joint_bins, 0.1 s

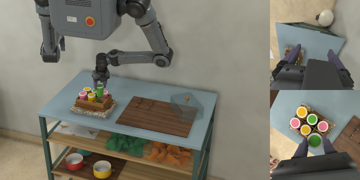R joints 21 23 -91 107 -21 -71 -110, 193 46 189, 22 21 -95, 69 -72 0, 48. L joints -2 3 22 105 14 -105 57, 386 417 278, 1 -1 -100, 100 3 1, 94. Torso joints 771. Base. Camera -1598 -791 1288, 82 28 -50, 32 -95 0

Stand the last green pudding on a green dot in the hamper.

130 126 123 122 133 132 128 125 128 128 128 128 128 127 128 255 127 128 128 128
